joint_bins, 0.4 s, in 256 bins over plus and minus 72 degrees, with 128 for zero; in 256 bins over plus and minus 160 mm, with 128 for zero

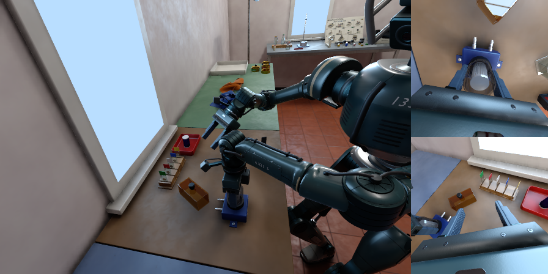R joints 31 55 -23 126 -139 75 36, 517 -267 162, 76 12 -63, 15 -99 0, 70. L joints 85 -1 -90 64 86 -88 -149, 502 -59 69, -1 0 -100, -56 -83 0, 53. Torso joints 299. Base. Camera 669 368 603, -18 -82 -54, -96 28 -10

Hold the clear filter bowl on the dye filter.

128 128 128 128 128 128 128 162 128 128 128 128 128 128 106 145 128 128 128 128
